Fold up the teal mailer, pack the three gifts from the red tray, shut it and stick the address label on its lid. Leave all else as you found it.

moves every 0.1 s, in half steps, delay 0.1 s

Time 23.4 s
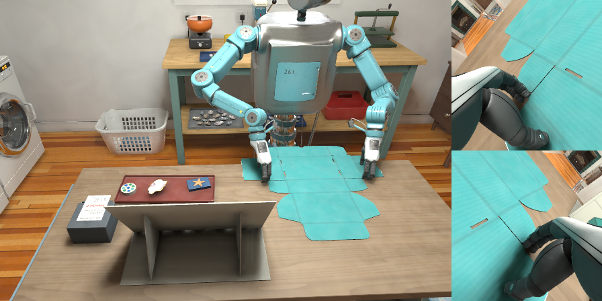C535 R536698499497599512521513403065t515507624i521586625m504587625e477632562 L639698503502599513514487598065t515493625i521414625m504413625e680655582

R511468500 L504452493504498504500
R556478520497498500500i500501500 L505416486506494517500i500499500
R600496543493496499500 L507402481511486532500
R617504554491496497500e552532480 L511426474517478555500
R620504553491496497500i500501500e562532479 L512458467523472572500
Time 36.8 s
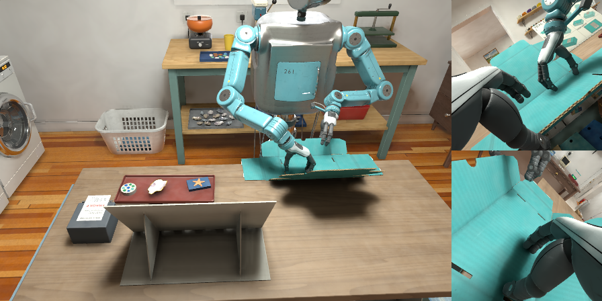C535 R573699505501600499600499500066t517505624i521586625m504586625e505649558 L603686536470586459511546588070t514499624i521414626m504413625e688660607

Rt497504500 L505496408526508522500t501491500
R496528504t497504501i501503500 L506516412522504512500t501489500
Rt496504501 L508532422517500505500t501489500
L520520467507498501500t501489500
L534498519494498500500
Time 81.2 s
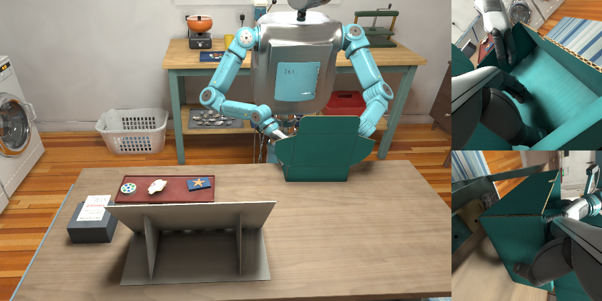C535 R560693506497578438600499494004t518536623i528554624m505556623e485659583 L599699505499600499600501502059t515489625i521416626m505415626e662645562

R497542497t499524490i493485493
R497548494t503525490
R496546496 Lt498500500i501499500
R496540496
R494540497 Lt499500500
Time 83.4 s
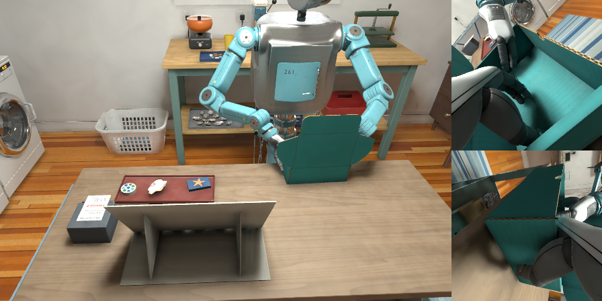C535 R559696501499579438600500499003t512536623i525553624m505556623e485657579 L599697503500600500600500506060t515491625i521416625m504416626e661644561

hold
hold
hold
R500500503
hold
hold
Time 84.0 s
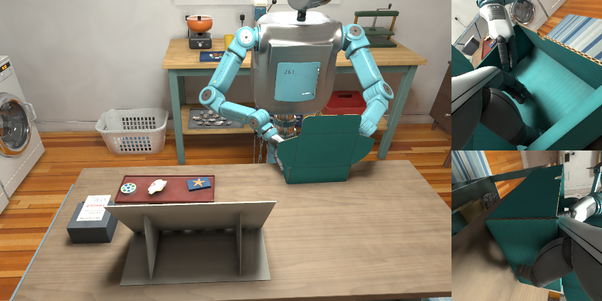C535 R559696501499579438600500499003t511536623i524553624m505556623e485657579 L599697503500600500600500506060t515491625i521416625m504416625e661644561

hold
B505496500
B514488500
B526479500
L497504497 B536471499
B542467499
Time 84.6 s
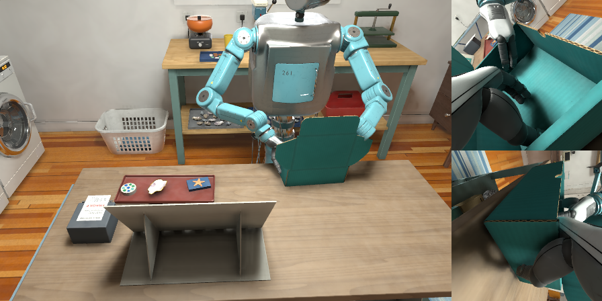C535 R555695495499578438600500499003t511536623i524553624m505556624e480657573 L595697497500600500600500506060t515491625i521416625m504416625e657644554

B542466500
B539469500
B532475500
B521484500
B508493500
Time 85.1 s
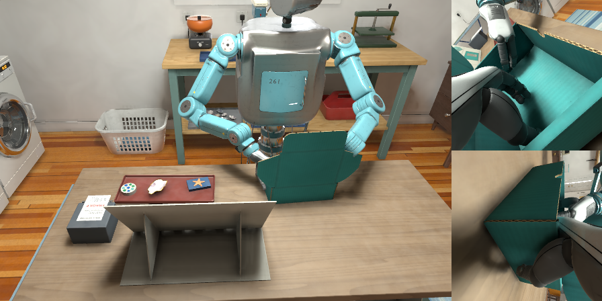C535 R538696472500579438600499499003t511536623i524553624m505556624e464657551 L578697474500600500600500505060t515491625i521416625m504416625e640644532

hold
hold
Rt505524490m500492496
hold
hold
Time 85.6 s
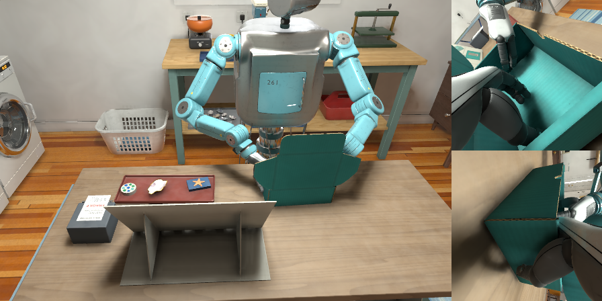C535 R536696470499579438600500498003t511536623i524553624m505556623e462657549 L577697472500600500600500505060t515491625i521416625m504416625e639644530

hold
Rt503514496i497492497m500496499 L470500499500492500500
R500498500t500501500i500499500m500499500 L439500500500486500500
Rt500499500i500501500m500501500 L429504502500486500500
R499496499i501502500m500502500 L439510500500486500500
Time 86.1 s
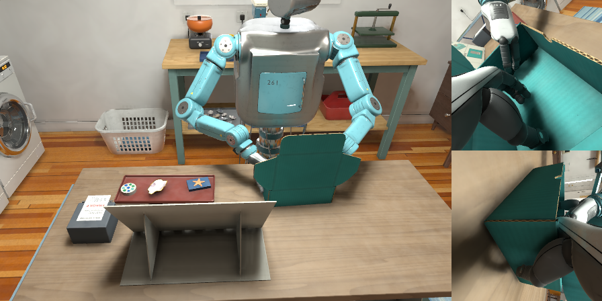C535 R536696470499579438600500498005t511535623i524554624m505556624e462657548 L570697472500600500599500510060t515491625i521416625m504416625e635645529

Rt501499499m500502499 L465522499
R500490500503498500500t500498500i501502500m500503500 L489532500
R497460497517492497500t502492500i500511500m500509501 L501530501t500498500
R493428490535484495500t503485501i500516501m500515502 Lt500496500i500501500
R490410488544480495500t504482501i498520501m500518501 Lt500491500i500504500m500501500
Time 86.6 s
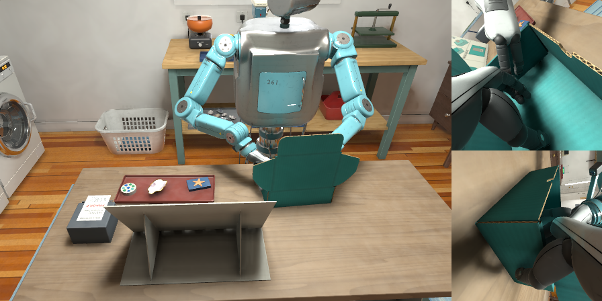C535 R536691471501581442600499501014t511531623i525558624m505561624e461654546 L562699472500600500599500517063t515495624i521417625m504417625e629645529

R487410490545484493500t502482501i498520501m500519501
R467436494552508489500t501484500i497518500m500518500
R445468497562532487500m500511500 L506528503t500491500i499502500
R432486496568546487500t501495500
R428490495568548490500i499502500
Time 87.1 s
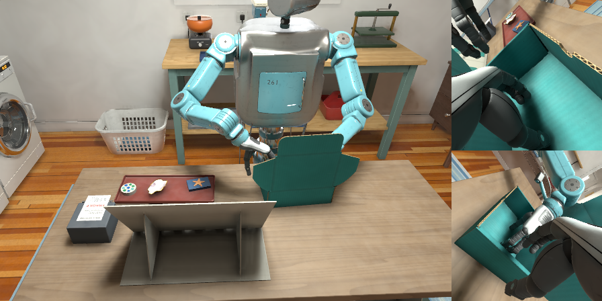C535 R529674471510598483599489497067t514506624i522587626m505588625e461642533 L561699472500600500599500517063t515495624i521418625m504418624e629645528

R429492493568548490500 Lt500492501i500501501
R432492493566550486500 Lm500499501
R442496483560550480500 Lt500493501
R454500470556552473500 Lt500492500
R472504454549554466500 Lt500489500i500503500m500501500
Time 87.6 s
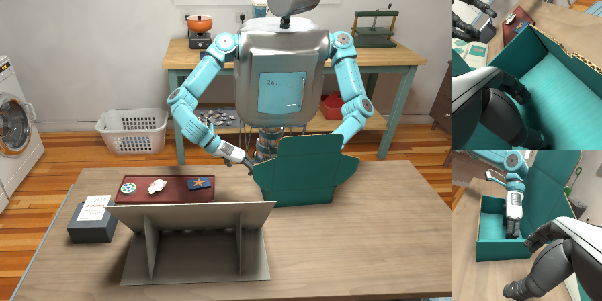C535 R511671471528589534585493447070t515504624i521589626m505589625e458638533 L561699472500600500599500517063t515495625i521418625m504418625e629645528

R484506444543556461500 Lt500488500i499504500
R494508439540558458500
R503510442534556461500 Lt500489500i500503500
R526508464521536475500
R551504490 Lt500491500i500502500
